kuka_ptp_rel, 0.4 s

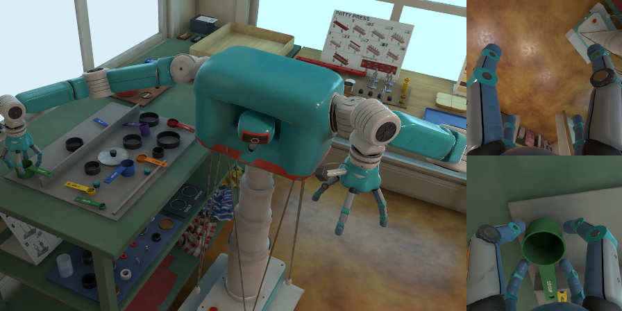R joints 28 69 -16 57 70 -90 -149, 419 -672 49, 1 0 -100, -67 74 0, 67, tips 0 -40 123, 40 0 123, 0 40 123, -40 0 123. L joints 88 80 -54 98 -72 113 -47, 422 370 366, 1 0 -100, 1 -100 0, 126, tips 0 73 123, 73 0 123, 0 -73 123, -73 0 123. Torso joints 476. Base. Camera 1174 441 987, -74 -34 -58, -47 88 7

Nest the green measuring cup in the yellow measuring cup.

R: PTP_REL {A1 -0.13, A2 0.02, A3 0.04, A4 0.13, A5 0.03, A6 0.03, A7 0.07}
R: GRIP(56.7)
R: SET_thumb({thumb_x 0.0, thumb_y 3.8, thumb_z 0.7})
R: SET_index({index_x -4.2, index_y 0.0, index_z -0.4})
R: SET_middle({middle_x 0.0, middle_y -4.2, middle_z -0.4})
R: SET_ring({ring_x 4.3, ring_y 0.0, ring_z 1.0})
